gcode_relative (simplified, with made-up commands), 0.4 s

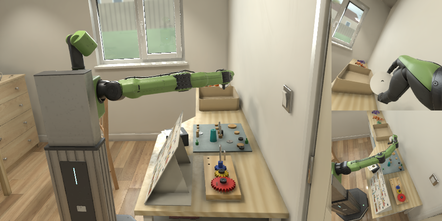R 499 -746 301, 65 -2 -76, 71 -33 61, 41, tips 15 9 125, 15 85 125, 7 45 62, -10 42 56. Base. Camera -1268 -633 737, 93 15 -32, 13 -99 -6

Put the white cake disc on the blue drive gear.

G91 G1 X-16.5 Y48.0 Z-28.2 A4.0 B9.5 C14.1 S25.8
